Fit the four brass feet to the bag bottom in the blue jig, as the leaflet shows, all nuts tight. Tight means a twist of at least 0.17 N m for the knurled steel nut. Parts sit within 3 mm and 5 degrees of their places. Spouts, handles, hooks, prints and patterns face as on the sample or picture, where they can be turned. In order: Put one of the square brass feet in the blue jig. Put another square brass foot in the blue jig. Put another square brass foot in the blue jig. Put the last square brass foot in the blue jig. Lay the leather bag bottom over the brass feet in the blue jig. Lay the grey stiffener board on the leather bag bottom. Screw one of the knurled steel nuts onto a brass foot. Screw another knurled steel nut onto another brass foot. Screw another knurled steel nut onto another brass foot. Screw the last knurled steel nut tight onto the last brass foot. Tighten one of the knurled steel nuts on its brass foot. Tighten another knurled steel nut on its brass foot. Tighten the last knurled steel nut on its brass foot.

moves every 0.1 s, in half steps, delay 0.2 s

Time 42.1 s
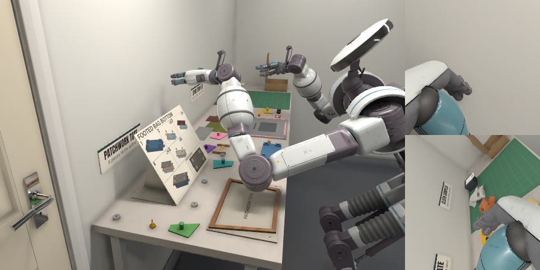C522 R590573706407518533537533587119t521486652i530630654m506630655e697639698 L482561605467509594592481534119t521513652i530370654m506370654e546629482

hold
R500496500e491506496 L500496500e504508512
R502488501e472516489 L501486498e513522537
R502476501e457516483 L502474501e524524554
R500466500e450510478 L502464501e528514560
R501454498e448498479 L502452501e528498560
R501446498e443488480 L501446498e527490562
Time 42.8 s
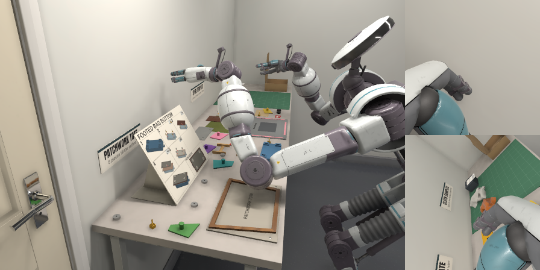C522 R591569706407518533537533587119t521486652i530630654m506630655e692642696 L482557605467510594592481534119t521513652i530370654m506370654e549632488

R500442500e443482482 L500442500e524480559
R499450502e453480482 L498450499e521476545
R500456500e464480482 L498456499e519474533
R500454500e464478482 L500452500e518472535
R500454500501500503500e467478481 L502454501e518470531
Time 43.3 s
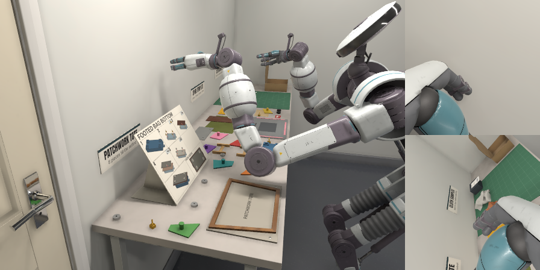C522 R591555706407518533537533587119t521486652i530630654m506630655e678638691 L482543604467510594592481534119t521513652i530370654m506370654e555628503

R500456500e469476481 L502456501e519470529
R500458500e467476481 L500456500501498503500e519470529
R500458500e467474481 L499456502e518468526
R500462500e471476480 L500462500500500500500e517468522
R500460500e470474478 L500462500e518466524
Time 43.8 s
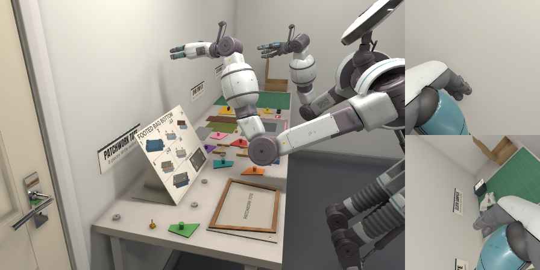C522 R591543706407517533536533587119t521486652i530630654m506630655e669632686 L483531605467509594592482534119t521514652i530370654m506370654e559620511

R500456500e463472475 L500456500e521462530
R500458500e464472471 L500456500e521462528
R500460500e463474468 L500458500e523462528
R498460499e461474463 L500460500e527464530
R498462499e457474457 L500462500e530464533
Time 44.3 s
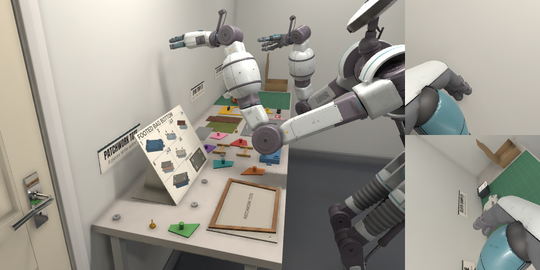C522 R591532706407517532536533587119t521486652i530630654m506630655e661625680 L482520605467509594592482534119t521514652i530370654m506370654e564611517

R498468499e458480449 L498472499e534468533
R498480499499500497500e461488440 L497484501e540474531
R497492501e458498443 L496498500501498498500e536488534
R497502501e466506461 L496506500e521500528
L497510503499500497500e507506516
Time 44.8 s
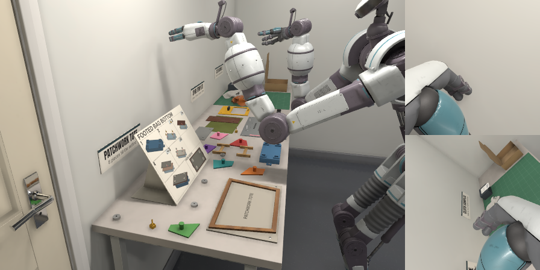C522 R591524706407518532536533587119t521486652i530630654m506630655e650619668 L482512605467509594592482534119t521513652i530370654m506370654e572602525

hold
hold
L503496499
R501498498m500499500
Ri497500500m500482500
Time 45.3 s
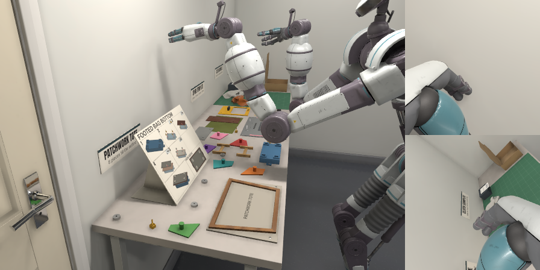C522 R590525706407518532537533587119t521486652i530630654m506630655e646620663 L482514605467510594592481534119t521514652i530370654m506370654e575602529

Ri494500500m500450485
Ri493500499m502435457
Rm503450444
Rm503478458
Ri499500500
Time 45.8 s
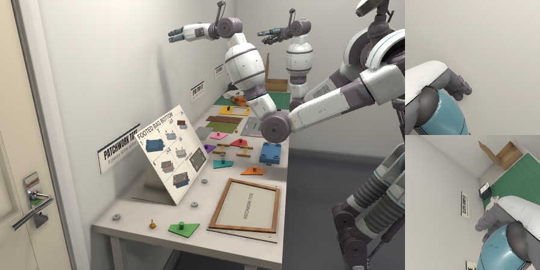C522 R590525706407518532537533587091t521486652i523629653m507566623e646620663 L482513605467510594592481534119t521514652i530370654m506370654e575602529

hold
hold
hold
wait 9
R483506493501498498500t500502501i500491502 L497500480500496500500e488502470
R463516485501496496500t500505501i500488502 L496500455500494500500e474502434
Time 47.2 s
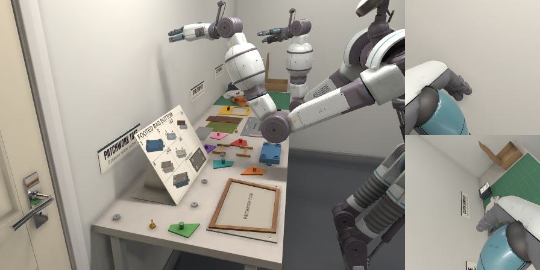C522 R590525706407518532537533587085t521486652i522629653m509554593e646620663 L482513605467510594592481534119t521514652i530370654m506370654e575602529

R436528473500492494500t500509501i500487501 L490500423500490500500e461500390
R419536460501490492500t500511501i500489500 L488498401500488500500e458494365
R415546443502490490500t500511501i500490500 L485498385500488500500e472500379
R418552431502488490500i500490500 L487500381500488500500e489508412
R421556428502488490500t500504499i500490500 L487502381500486500500e499514431
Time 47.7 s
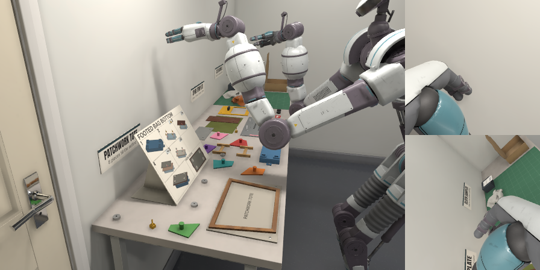C522 R576531699406523527533530589065t522498655i522611655m509554593e645622660 L479513588459509591589481542119t521514652i530370654m506370654e568602509

R423556427502488490500t500506499i500490500 L489498382500484500500e501512436
R424558425502488490500t500509499i500489500 L487500379500484500500e503512439
R425558423504488491500t499510500i500489500 L486500378500482500500e504510439
R426558419504486491500t500510500i501489500 L486500378500482500500e506508440
R431558419502486490500t500510500i501490500 L487498381500482500500e508506441
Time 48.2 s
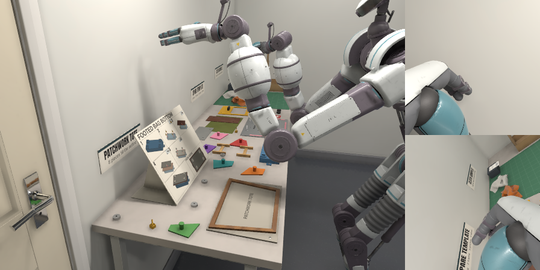C522 R556547680407531518527526593045t522509653i522594655m509554593e643629650 L476513556447509584582481553119t521514652i530370654m506370654e568605490

R438562418501488492500t500511500i501490500 L489502382498484499500e510506442
R444564413501488492500t500511500i500495500 L489500382498482499500e509506443
R450568409502486490500t500511500i501495500 L487500379500482500500e509504443
R459566408504486491500t500511500 L487500381500482500500e511504444
R466568405504488491500t500511500i500497500 L486500387500484500500e510502446
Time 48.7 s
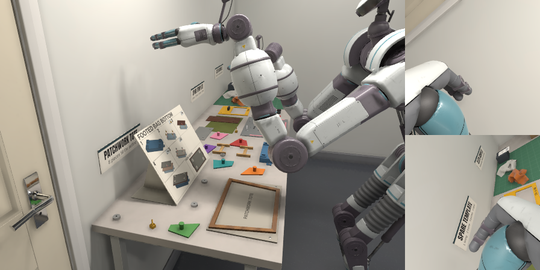C522 R539563657408538509518522596021t521526653i523581655m509554593e642634640 L472513524435510575573481566119t521514652i530370654m506370654e570607474

R473570405504488491500t500503499i500495499m500500499 L489498397500484500500e510500452
R480572404504488491500t501511497i502486496m500500496 L492500417500486500500e509500465
R487570402504488491500t500502500i500501500m499500500 L494500444500490500500e507500477
R493570403504488491500t500502500i500501500m500500501 L496500471
R496572402502488490500t500509498i501494498m500500498e525524463
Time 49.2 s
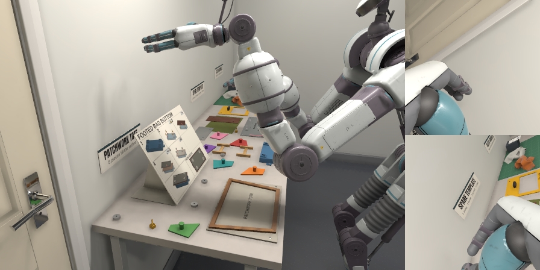C522 R532581632411546501510517598001t522540652i525569653m509554591e646641629 L468513497425509566563481575119t521514652i530370654m506370654e573607461

R498572402504488491500t499499501i499504501m500500501e525520465
R498572400504488491500t500502500i500500501m500500499e525520465
R498572400504488491500t500495501i499508502m500500502e524520462
R499570403503488493500t500497501e521516463
R504564409503488493500e520516465
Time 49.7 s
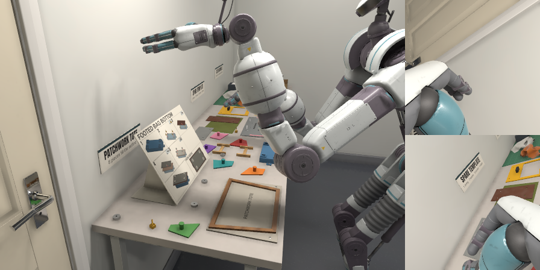C522 R531600606415553494501513599001t522542652i524573654m509554592e652647619 L468513495424510565563481576119t521514652i530370654m506370654e573607460

R511558418503490493500e521514469
R517544429502492494500e521510474
R522536438500492494500e521510478
R524530449501494496500e520508482
R521524459501494496500e518508488
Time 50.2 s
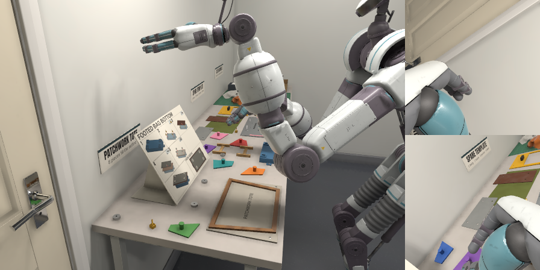C522 R534615584419558489494510599007t521539653i524577655m509554593e658650610 L468513495424509565563481576119t521514652i530370654m506370654e573607460

R513514477e509504493
Re503500497
hold
hold
B500500501
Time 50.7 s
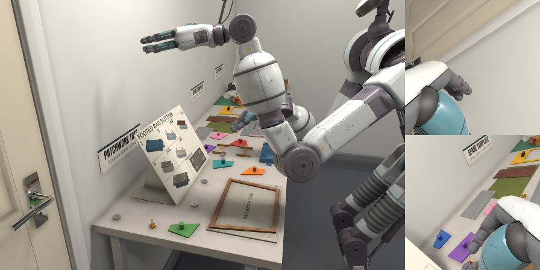C522 R538619577421560487491509599007t521539653i524577655m509554593e661652607 L468513495424509565563481576119t521514652i530370654m506370654e573607460

B498504508
B495510521
R500498496 B492517536
B489524550
B486529560
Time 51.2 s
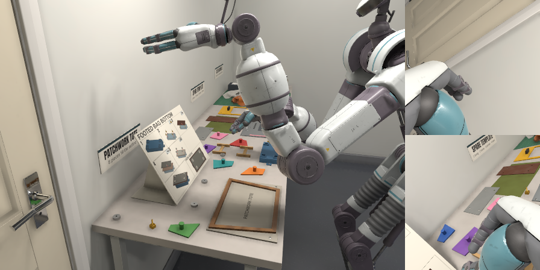C522 R537620569422560483487510599006t521539653i524577655m509554593e660652605 L470513485422510562559481578119t521514652i530370654m506370654e575607455

B484532567
B483534570
B483533570
B484531566
B486527558
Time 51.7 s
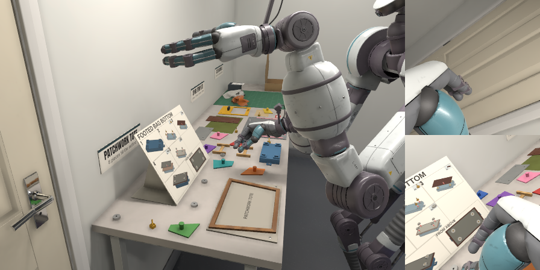C522 R538619515427560466465509593006t521539653i524577655m509554593e650652580 L492513417410509543540481590119t521514652i530370654m506370654e600607415

B489522547
B492516533
B496509518
hold
hold
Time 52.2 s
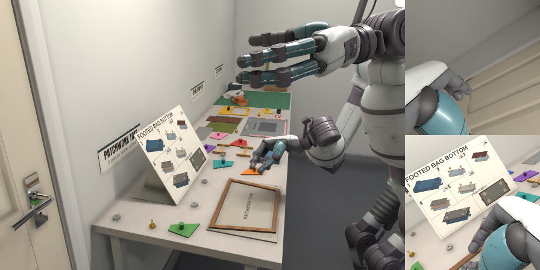C522 R548619475434560455449509586006t521539653i524577655m509554593e646652556 L520513370404509527524481595119t521514652i530370654m506370654e629607385

hold
hold
hold
hold
hold
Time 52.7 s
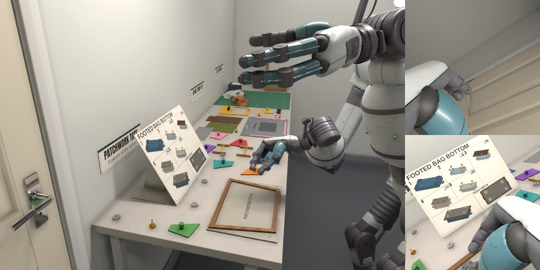C522 R547619475435560454449510585006t521539653i524577655m509554593e646652555 L520513371404510526524481595119t521514652i530370654m506370654e630607384

hold
R480504496
R457506489
R427512484e459486484
R406516478e441478487
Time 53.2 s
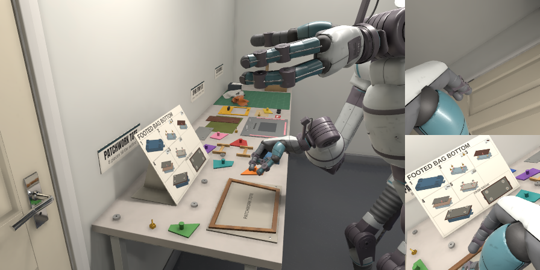C522 R545620474435560454449509585006t521539653i524577655m509554593e645652555 L520513371404509526524481595119t521514652i530370654m506370654e630607384

R387518475e407462506
R381518475e385446524
R378522476e388440523
R380526477e401442512
R382532477e423452493
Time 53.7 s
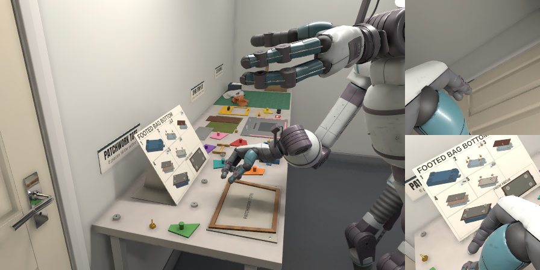C522 R518624468434560454449509585006t521539653i524577655m509554593e626644554 L520513370404510526524481595119t521514652i530370654m506370654e630607384

R383534475e441460475
R385538474e453464460
R389540476e457464457
R405542480e464468460
R423540483497498501500e471472465
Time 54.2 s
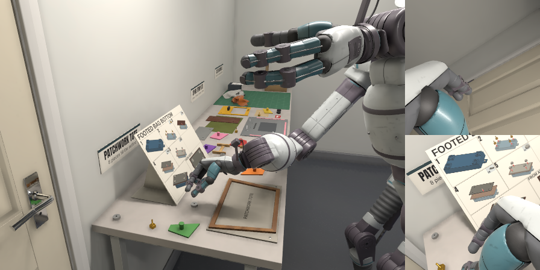C522 R488633461435560454449509585006t521539653i524577655m509554593e607631550 L520513370404509526524481595119t521514652i530370654m506370654e630607384

R442536488e479478472
R458528492499500502500e484482476
R478518496
hold
hold
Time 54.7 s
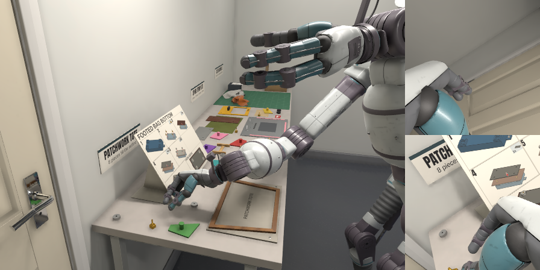C522 R471642457435560453448509585006t521539653i524577655m509554593e599624541 L520513371404510526524481595119t521514652i530370654m506370654e630607384

hold
R487510489
R475522477
R467528470
R466528472
R471520476
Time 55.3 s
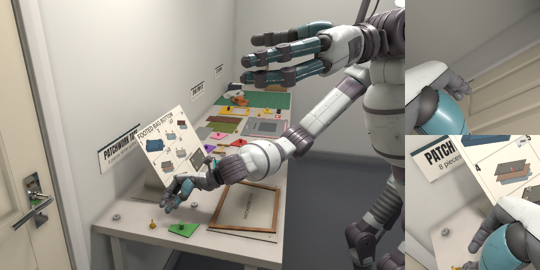C522 R468644455434559453448509585006t521539653i524577655m509554593e598622537 L520513371404509526524481595119t521514652i530370654m506370654e630607384

R476518484
R478516485
R480516486
hold
R495502496
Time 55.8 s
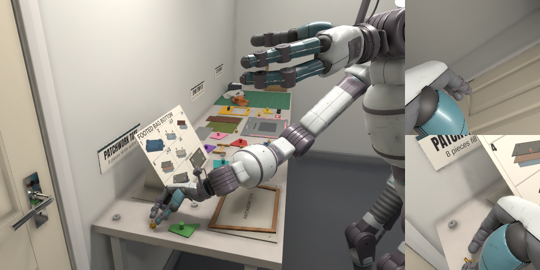C522 R460650449434559453448509585006t521539653i524577655m509554593e595617528 L520513371404509526524481595119t521514652i530370654m506370654e630607384

R499500502
hold
hold
hold
R498502499t500505500i500498500
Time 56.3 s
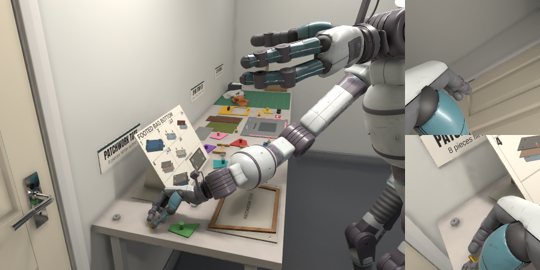C522 R459651448434559453448509585006t521539653i524577655m509554593e594615525 L520513371404509526524481595119t521514652i530370654m506370654e630607384

R498502499t500506500i500496500
R498502499t500506500
Rt500505500i500496500
Rt500505500i501496501
Rt500505499i501496500
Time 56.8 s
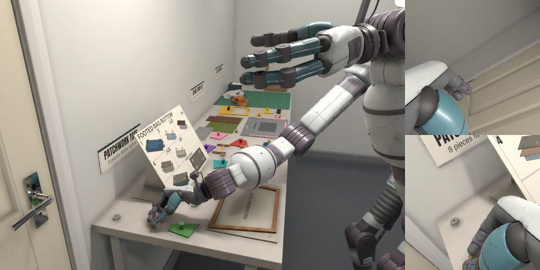C522 R458652448434559453448509585000t522545654i524574655m509554593e594615525 L520513370404509526524481595119t521514652i530370654m506370654e630607384

Rt500504500i501494500
R500498500t500501499i500497499
R500488500t500502499i500496499m500500498
R501478503t500503499m500500496e493498512
R505468504500498500500
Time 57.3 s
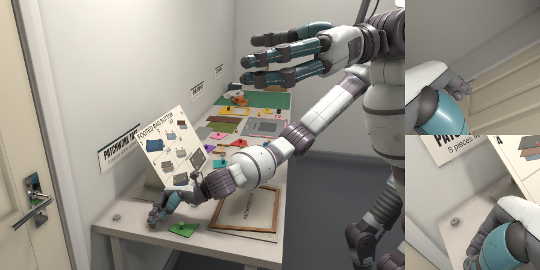C522 R458651448434559453448509585000t521548654i524570656m509554593e594615525 L520513370404509526524481595119t521514652i530370654m506370654e630607384

R511464511m500500497
R526448521500496500500
R541436538500494500500
R561442558500490500500e524542598
R577460573500482500500e533548623
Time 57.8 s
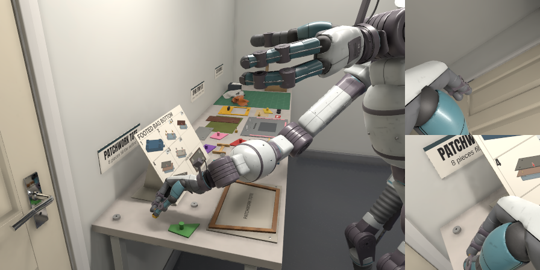C522 R462641451435560452446509584000t521548654i524570656m509555588e594617531 L520513370404509526524481595119t521514652i530370654m506370654e630607384

R584478582500472500500e544546644
R585484585498466499500e548534656
R582490582498462499500e545516659
R577496573500460500500e542502654
R559498558500464500500e533490625
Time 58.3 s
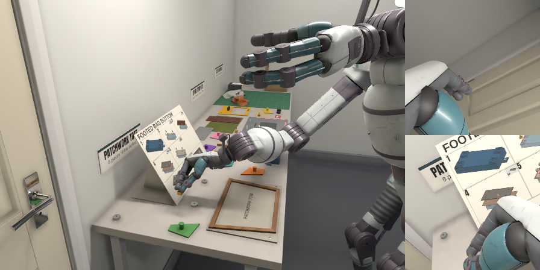C522 R483633470447560440430509571000t521548654i524570656m509554588e603628563 L520513371404509526524481595119t521514652i530370654m506370654e630607384

R540498541498474499500e522486590
R520500521498486499500
hold
R500500500500498500500
hold
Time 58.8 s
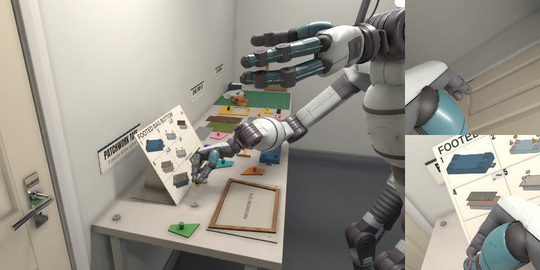C522 R496633480461560430416509554000t521548654i524570656m509554588e611627590 L520513371404509526524481595119t521514652i530370654m506370654e630607384

R500500500
hold
B497499499
B490496495
B479492488
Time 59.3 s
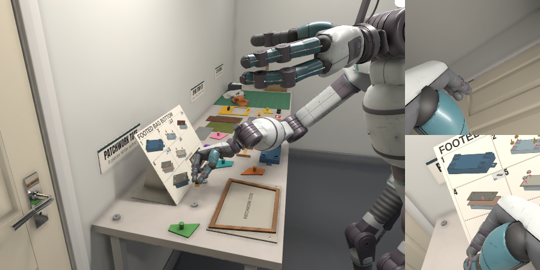C522 R496633480461560430416509554000t521548654i524570656m509554588e611627590 L520513371404509526524481595119t521514652i530370654m506370654e630607384

B467488481
B456485476
B447482472
B441480469
B438479467
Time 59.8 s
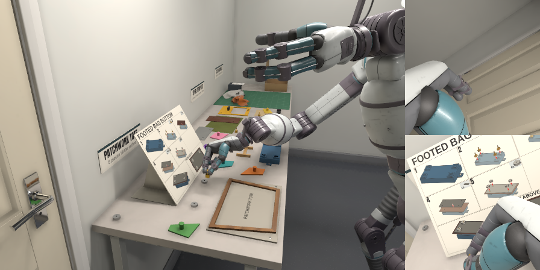C522 R508633501457560432420509559000t521548654i524570656m509554588e626627602 L526514390406510532530481594119t521514652i530370654m506370654e636607395

B436478465
B436478465
B439479467
B444481470
B451484473
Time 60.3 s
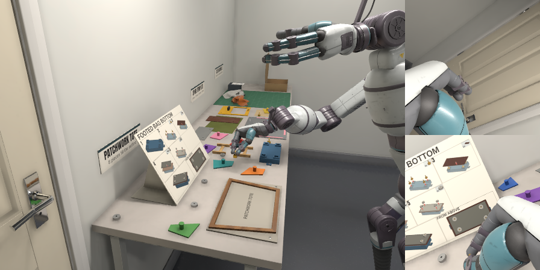C522 R540633543449560438427509568000t521548654i524570656m509554588e669627627 L544513430410509543541481589119t521514652i530370654m506370654e653607421

B460486478
B471490484
B482493490
hold
hold
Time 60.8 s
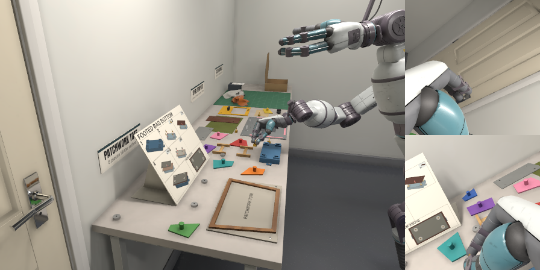C522 R564632567444559442433509574000t521548654i524570656m509554588e702627643 L560512455414509550548481586119t521514652i530370654m506370654e668607438

R494504498t501503499m500500499
hold
hold
hold
hold
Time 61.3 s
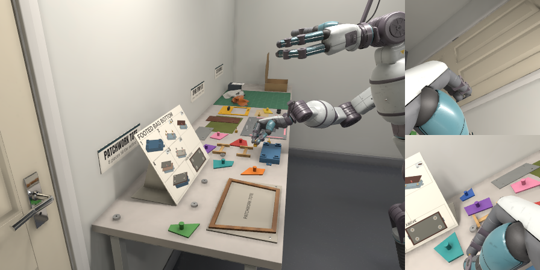C522 R564633568444560442433509574000t521549653i524570656m509555587e704627644 L558514456414510550548481586119t521514652i530370654m506370654e668607440

hold
hold
hold
R504500501
R518500509500496500500
